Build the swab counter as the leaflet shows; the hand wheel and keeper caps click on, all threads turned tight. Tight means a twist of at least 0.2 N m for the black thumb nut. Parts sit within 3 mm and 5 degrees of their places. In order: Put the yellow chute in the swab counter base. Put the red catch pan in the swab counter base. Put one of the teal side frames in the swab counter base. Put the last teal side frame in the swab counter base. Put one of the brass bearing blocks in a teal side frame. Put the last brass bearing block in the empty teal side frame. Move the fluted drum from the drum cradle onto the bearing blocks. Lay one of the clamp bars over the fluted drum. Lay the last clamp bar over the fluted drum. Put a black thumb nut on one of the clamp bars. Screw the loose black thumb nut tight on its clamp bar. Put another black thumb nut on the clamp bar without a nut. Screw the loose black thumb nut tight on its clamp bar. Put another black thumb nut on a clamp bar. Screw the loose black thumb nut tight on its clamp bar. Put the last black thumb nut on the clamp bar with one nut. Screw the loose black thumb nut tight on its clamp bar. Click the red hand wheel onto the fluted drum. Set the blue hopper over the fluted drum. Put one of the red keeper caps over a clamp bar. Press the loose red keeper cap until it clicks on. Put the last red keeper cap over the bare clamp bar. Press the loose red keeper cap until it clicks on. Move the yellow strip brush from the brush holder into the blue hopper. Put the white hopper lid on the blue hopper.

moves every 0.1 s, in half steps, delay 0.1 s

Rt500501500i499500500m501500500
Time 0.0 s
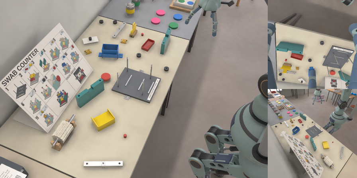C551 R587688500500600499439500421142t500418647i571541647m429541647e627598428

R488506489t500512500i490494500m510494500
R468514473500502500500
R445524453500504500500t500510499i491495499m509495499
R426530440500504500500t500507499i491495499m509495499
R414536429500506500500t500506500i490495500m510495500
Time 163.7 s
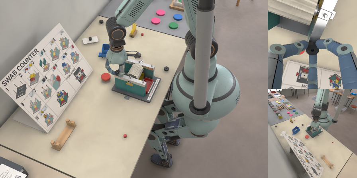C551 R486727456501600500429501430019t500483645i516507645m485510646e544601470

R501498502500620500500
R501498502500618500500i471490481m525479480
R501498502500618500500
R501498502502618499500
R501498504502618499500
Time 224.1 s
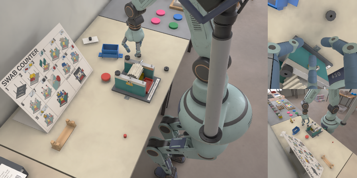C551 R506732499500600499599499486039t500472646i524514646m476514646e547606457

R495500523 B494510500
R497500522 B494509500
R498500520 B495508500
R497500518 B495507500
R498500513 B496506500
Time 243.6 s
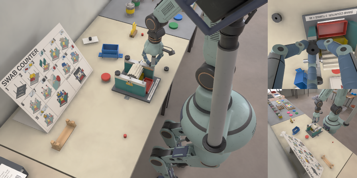C551 R527726470500600500404500471019t500483647i515509647m485508647e567597431

R500498500500618500500
R498498501501620502500
R498498501501620502500
R498498501499618503500
R498498501499620503500
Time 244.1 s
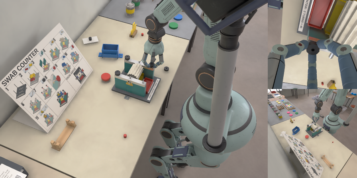C551 R527726470500600501433500574019t500483647i516509647m485508647e567597431

R499498503500618500500
R499498503500616500500
R501498502501612502500
R501498502501584502500
R501498502500556500500
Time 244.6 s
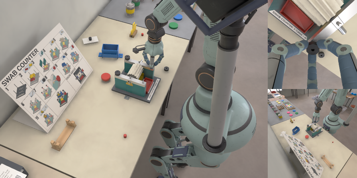C551 R527726470500600500533500594019t500483647i516509647m485508647e566597431

R501498502500542500500
R501498502500540500500
R501498502500540500500
R501498502500544500500
R501498502500570500500
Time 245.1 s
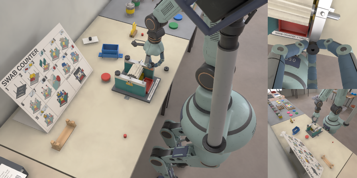C551 R527726470500600500568500573019t500483647i516509647m485508647e566597431

R501498502500602500500
R503498501500616500500
R503498501501618502500
R503498501500618500500
R503498501500610500500m531484477
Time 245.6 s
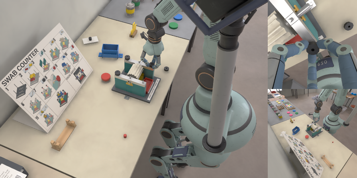C551 R527726470500600500599500484019t500483647i516509647m485508647e566597431

R503498501500568500500
R503498501500524500500
hold
hold
Rt500514493i483490490m518491490
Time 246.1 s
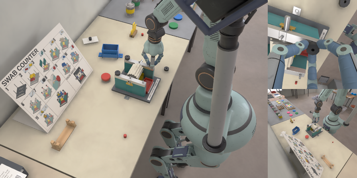C551 R527726470500600500584500445019t500483647i515509647m485508647e566597431

R502498499500488500500t500499500i499500500m501500500
R502498499500448500500t500498500i502501500m498501500
R503498501502408499500t500496500i503502500m497502500
R503498501502390499500t500492499i508504499m493505499
R500500500499382498500t500492499m494505499
